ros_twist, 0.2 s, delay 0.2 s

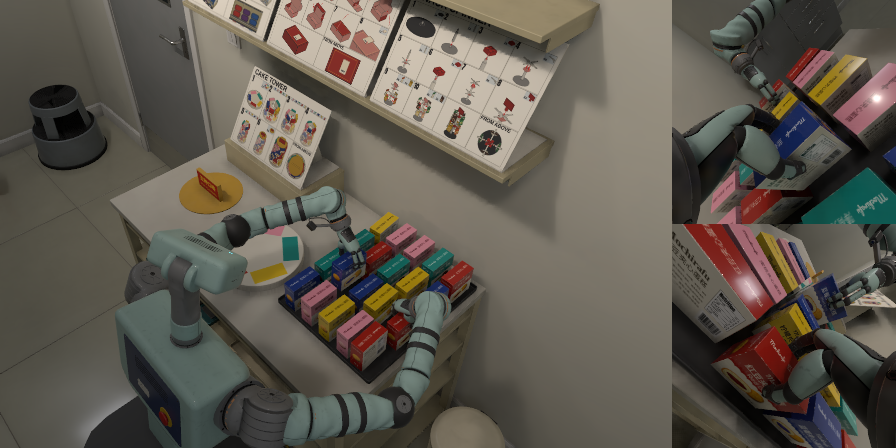R 628 -160 82, 21 0 -98, 0 100 0, 40, tips 13 12 104, 18 65 105, 3 66 105. L 628 70 146, 0 0 -100, 0 100 0, 41, tips 13 -13 105, 18 -66 105, 3 -66 105. Base. Camera -208 -742 1417, 50 52 -69, 73 -69 1

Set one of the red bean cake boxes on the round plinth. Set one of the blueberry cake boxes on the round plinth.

right_twist: {linear: {x: 0.000, y: 0.000, z: 0.000}, angular: {x: 0.00, y: 0.00, z: 0.00}}
right_gripper: {position: 0.026}
right_thumb: {thumb_x: 0.000, thumb_y: 0.013, thumb_z: -0.004}
right_index: {index_x: 0.000, index_y: 0.000, index_z: 0.000}
right_middle: {middle_x: 0.000, middle_y: 0.000, middle_z: 0.000}
left_twist: {linear: {x: -0.021, y: 0.037, z: 0.079}, angular: {x: 0.18, y: -0.27, z: -0.46}}
left_gripper: {position: 0.026}
left_thumb: {thumb_x: 0.002, thumb_y: -0.033, thumb_z: -0.009}
left_index: {index_x: -0.004, index_y: 0.025, index_z: -0.003}
left_middle: {middle_x: 0.005, middle_y: 0.005, middle_z: 0.001}
cmd_vel: {linear: {x: 0.000, y: 0.000}, angular: {z: 0.00}}
